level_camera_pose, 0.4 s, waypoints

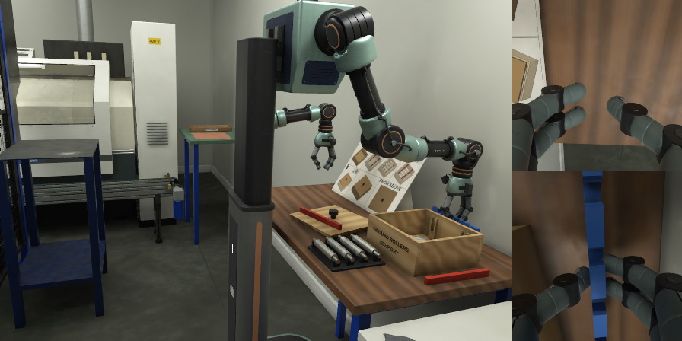R 670 454 1224, -1 100 0, 97 1 25, 5, tips 0 -11 144, 12 11 146, -12 11 146. L 302 388 1662, 0 100 0, -95 0 -30, 18, tips 0 18 145, 12 -17 147, -12 -17 147. Base. Camera 525, 1 24 97, 100 -3 0
R667614556499600500597501525005t500500500i500500500m500500500 L576597665500600500405500470018t500500500i500500500m500500500 B500500500

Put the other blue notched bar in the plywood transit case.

R671596525495600504578502563000t500529482i500476487m500476487
